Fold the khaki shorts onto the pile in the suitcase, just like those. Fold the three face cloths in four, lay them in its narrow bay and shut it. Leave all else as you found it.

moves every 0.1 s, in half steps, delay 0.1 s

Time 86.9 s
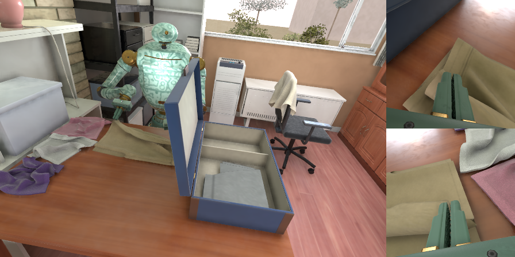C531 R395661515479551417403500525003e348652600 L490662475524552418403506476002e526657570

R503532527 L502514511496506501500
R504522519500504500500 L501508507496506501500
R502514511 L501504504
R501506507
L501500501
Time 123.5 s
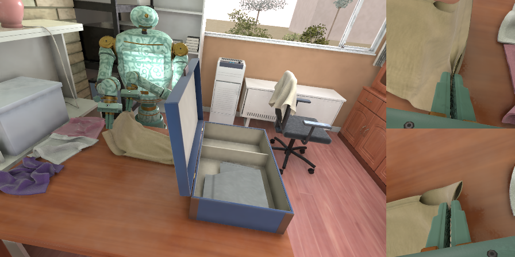C531 R404648470501588453402510517004e368623553 L414645519498574433402511515004e481634566

B506518509
B510533515
B514545521
R506500500 B516552524
B516552525
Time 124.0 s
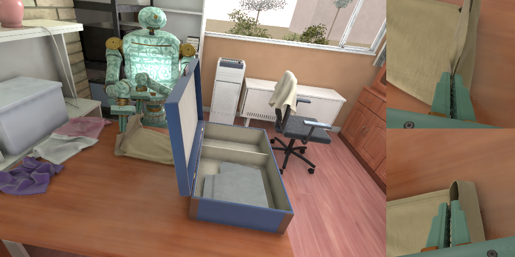C531 R432648464503588454401510511004e391623545 L438645514502574433401511509004e503634565

B514545522
B510532516
B505517508
hold
hold
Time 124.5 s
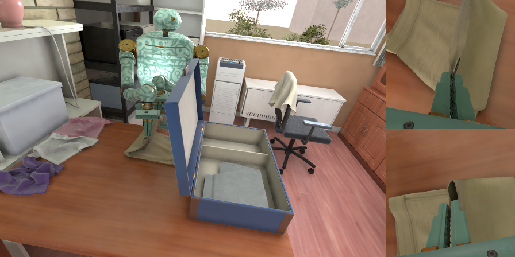C531 R455648460505589454401509507004e410623539 L459645511505574433401511504004e521634565

hold
hold
hold
hold
hold
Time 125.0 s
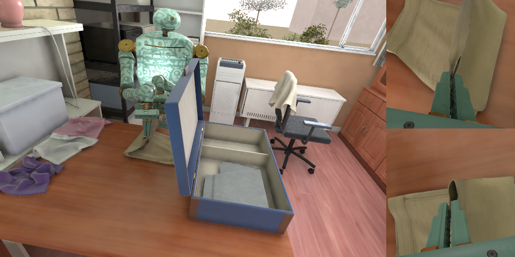C531 R454648461506588454401510507004e409623540 L458645511505574433401511504004e521634565

hold
hold
hold
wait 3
R503502500499500501500 L503502500500500503500
R507504499497502503500 L510504499501502504500
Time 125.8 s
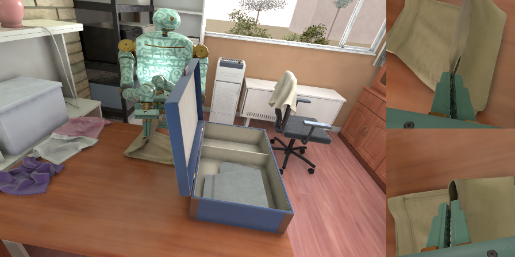C531 R454648461505588454401510507004e409623540 L458645511505574433401510504004e521634565

R516510496496504507500 L519510496501504507500
R524516494494506508500 L524516494501506513500
R530522494493508510500 L531522493502508517500
R533522494491508511500 L536524491502508517500
R531524493490508512500 L537524493502508517500
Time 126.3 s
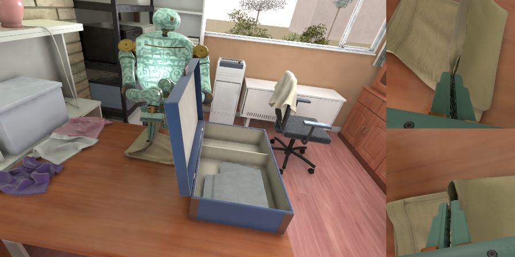C531 R460653459496586449401502512004e415621539 L466650509493575434400499510004e537631565

R531522493490506510500 L534524493504508516500
R530524494491506508500 L533524491504508516500
R527524494491504508500 L531524493502506514500
R524524494491502508500 L528526495502504514500
R523526495493502507500 L526526495502502511500
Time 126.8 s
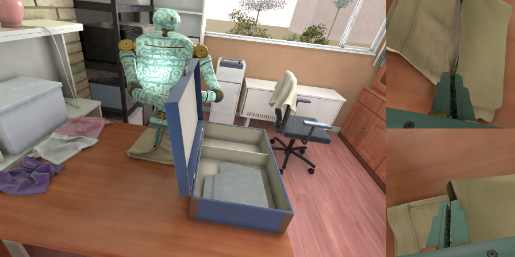C531 R468659457486580442402495517004e423617539 L474657507479574437402485515004e552628570

R523526495494502505500 L523526495504500510500
R520526495494500503500 L523528495503500509500
R519526496494498503500 L523528495503500509500
R519524496493498504500 L521528497503500509500
R519524496 L520526498501500507500
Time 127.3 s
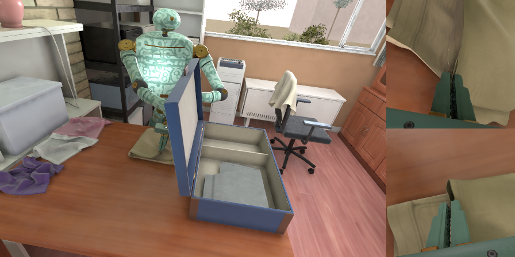C531 R473667456483576438402492517004e431613540 L480665505473574439404477515004e559627575

R516520496496500504500 L517522498501502507500
R511512498 L511514498
R507506499497500500500 L507508499501500504500
R503504500
hold
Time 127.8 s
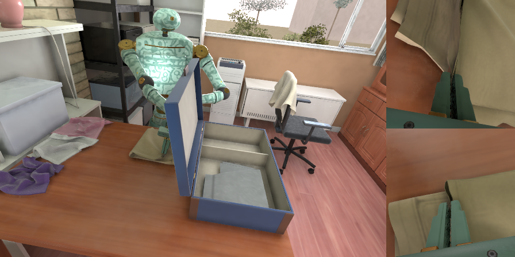C531 R476670456482574436402491517004e438607541 L483669505469573439405473515004e562626577

hold
R500498500
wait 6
R500498500499500501503 L501500501500500500510
R500498500499500501515 L503500500500500500515
R503498500500500500500 L506498500
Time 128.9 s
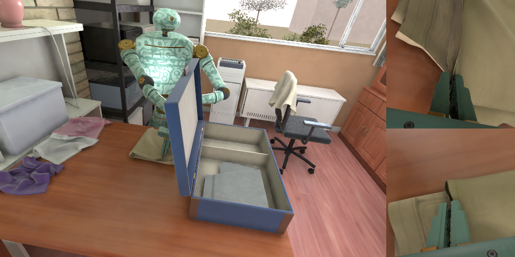C531 R476670456481574435402490517018e439607541 L483669505469573439405473515019e562626578

R504496502500500500508 L506494500500500500508
R505490506 L507488502
R504484507500500500504 L510484502500500500505
R504480507 L511480503
R503476509500500500505 L511476503500500500504
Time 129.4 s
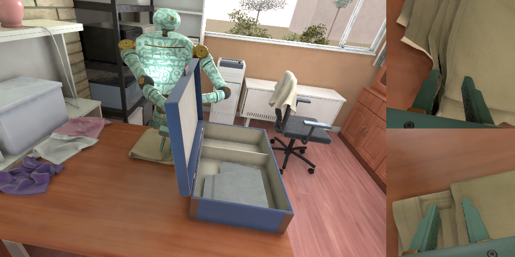C531 R477668456481574435402490517031e438608541 L485667505469574440405473515032e564625578

R494468514 L507470507499500496500
R481456518500500500504 L500462511499500493504
R470448520 L492456512499500490500
R464444523500500500503 L491452514499500487503
R464446523 L491454514499500487500
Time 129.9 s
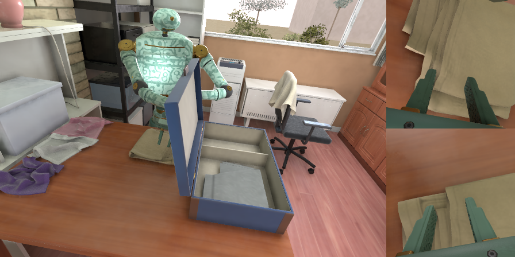C531 R474659460482574436402490517040e429617541 L486659507473574439404477516040e565622576

R470452520 L491460511499500490500
R477464513 L494472508499500493500
R484478509 L497482506499500496500
L498492504500500497500
hold
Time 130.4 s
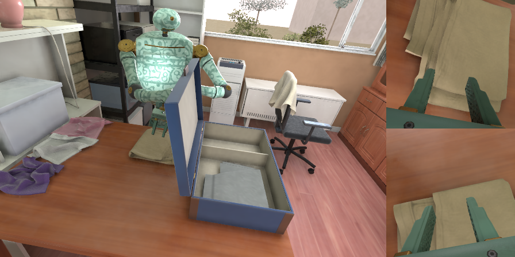C531 R467648464482574436402491517043e422623543 L484649509479576438402486516043e563620571

R500498500
hold
R499496501 L500498500
R500486503e500488503 L500486500e500482497
R501468501e503468506 L499470501e503456494
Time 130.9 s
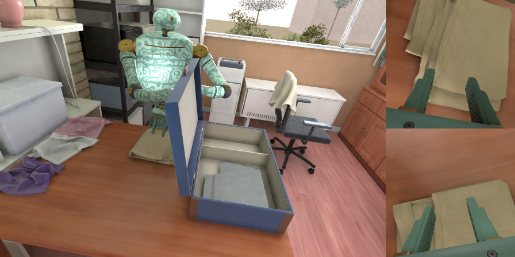C531 R467647464481574436402490517043e422622543 L484648509479576438402486516043e563619571

R501452501e507454510 L500454503e504436493
R499448501e508452512 L500448503e506432495
R499452501e507452510 L500450500e504436496
R500458500e505452509 L500458500e501440499
R500472500e504456510 L501472501e501446501
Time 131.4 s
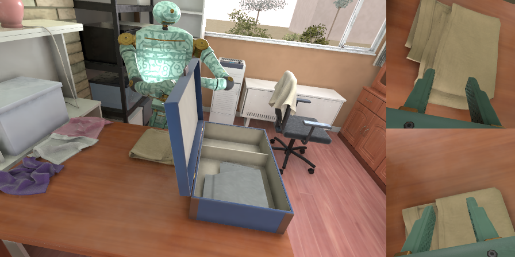C531 R467634464481574436402490517043e424610545 L484636509479576438402486516043e564603570

Re503472509 Le501462501
R499500501
L500502500
hold
hold
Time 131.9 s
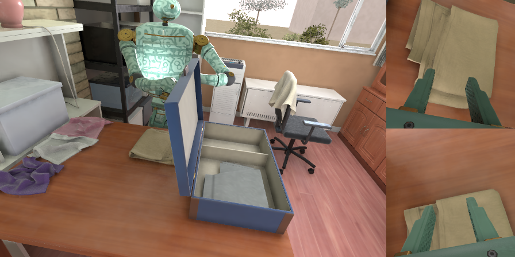C531 R467633464481574436402490517043e424606547 L484635509479576438402486516043e564598570

B500500499
B499498491
B499495476
B498492458
L494498500 B497490445
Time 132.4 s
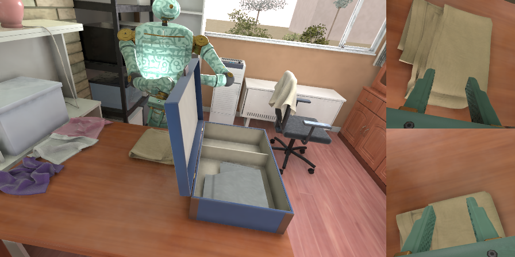C531 R455633464477574437403490524043e418606549 L475635508475576440404486522043e559598563

B496489435
B496488431
R501498501 B496488431
B496489438
B497491448
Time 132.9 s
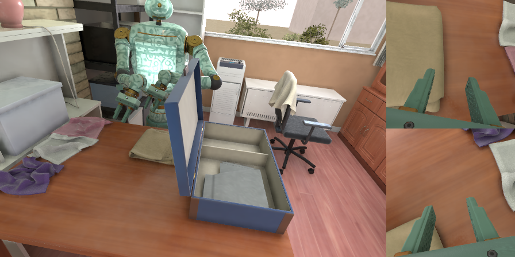C531 R414633469464574444411490544043e399606559 L444634508463576447411486543043e540598545

B498493463
B499496480
hold
hold
hold
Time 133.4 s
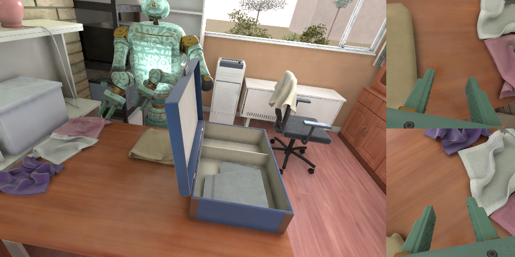C531 R397633474459574447415491552043e388606567 L431634510458576450415486551043e527598536

hold
hold
hold
hold
hold
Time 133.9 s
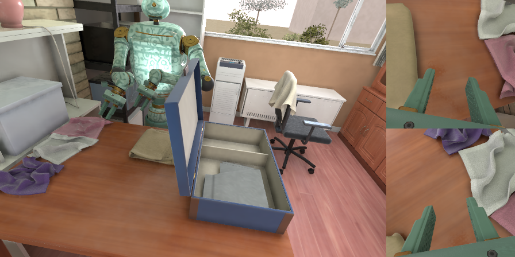C531 R398633474459574447415490552043e389606566 L431634510458576450415486551043e527598537

R499500501499502499500
R499500501497506494500
R497500503492512488500e491502503
R497500503489518483500
R494502505487522477500e481506504
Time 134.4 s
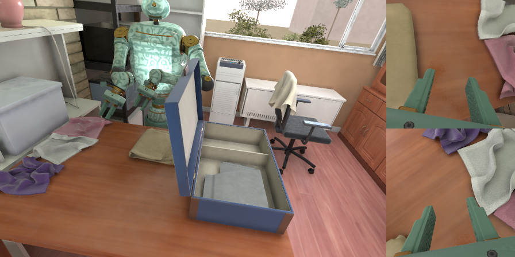C531 R397633474461575447419499559043e388606567 L431634510458576450415486551043e527598537

R494502505483528472500e476508503
R493504507480534467500e474508505
R494504508479538462500e476508506
R494504511477542458500e471508507
R495506513479546454500e470508509
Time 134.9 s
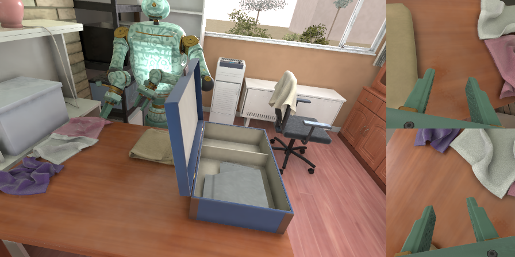C531 R395634476467577445447534578043e381609568 L431634510458576450415486551043e527598537

R495506515478550450500e468508510
R494506517478554447500e466508513
R496506520481556444500e463508513
R499508523482556443500e463506513
R499508525484558441500e461508517
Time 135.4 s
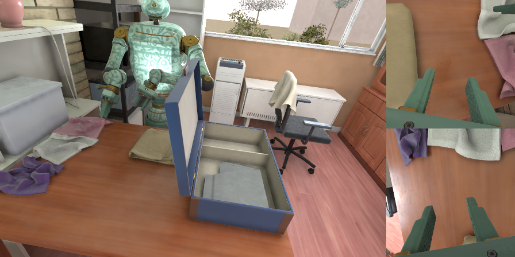C531 R394636480478580444512559580043e372611572 L431634510458576450415486551043e527598537

R500508527487560441500e461506517
R502510531489560442500e463506516
R503510533494558443500e464504517
R504508534496556446500e465502519
R506508536499554449500e467500517
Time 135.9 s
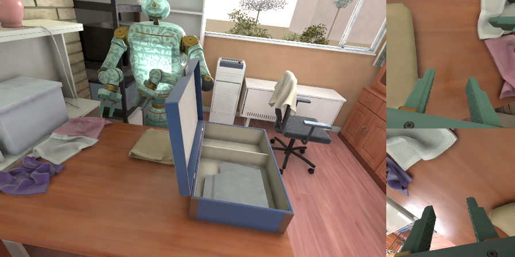C531 R395639488490583445576542550043e362613576 L431634510458576450415486551043e527598537

R504508534500552453500e468502516
R506510533502550455500e471502516
R506510533503544459500e474500516
R505506531506540465500e477498513
R505506528505534470500e480498511
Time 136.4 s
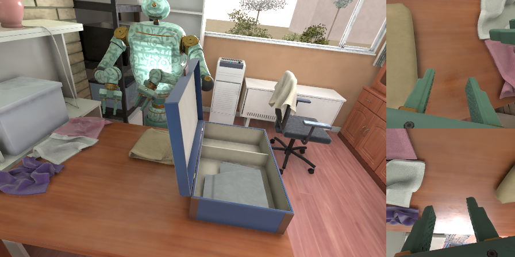C531 R396641497500586449599507511043e354613581 L431634510458576450415486551043e527598537

R506504524505530476500e484500509
R502504520505524479500e486500508
R502502514505518485500e490498507
R501502510503512492500e493498504
R503500506502504496500
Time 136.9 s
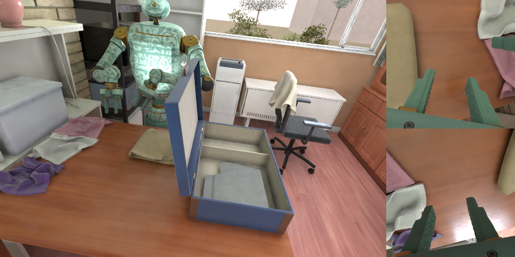C531 R397642501504588452599490491043e351613582 L431634510458576450415486551043e527598537

hold
R500498500500500500500
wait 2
R501502501500500500503 L500504492500498497503
R501506501499500499505 L499512479502496493505
R501512501 L500524459505492487500
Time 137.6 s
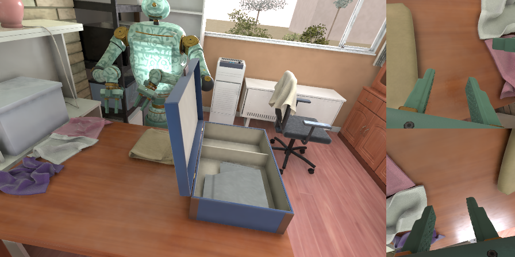C531 R397642502505588452599489490048e351613583 L431635508460577450414487550048e526598536

R499516501497500497504 L499534441508488482504
R500520503496500496500 L500542426506484478500
R500522503497500494504 L502546419507484475504
R503524503497500497500 L502546417508484473500
R506524503497500497504 L502544417509482475504
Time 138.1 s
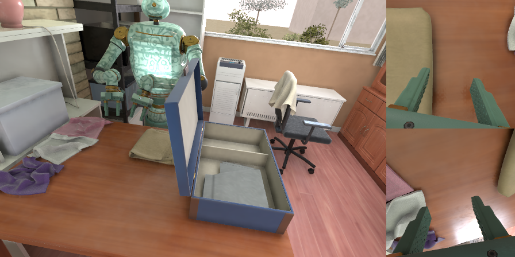C531 R397647502508587451599486491056e350615586 L431646491481586452408501539056e512596531

R514522503497500497500 L501540422506484478500
R523520504499500496500 L501534431506488480500
R541518506 L505526441505490485500
R556514508499500499505 L505520449503492489505
R572512507 L506512459499496493500
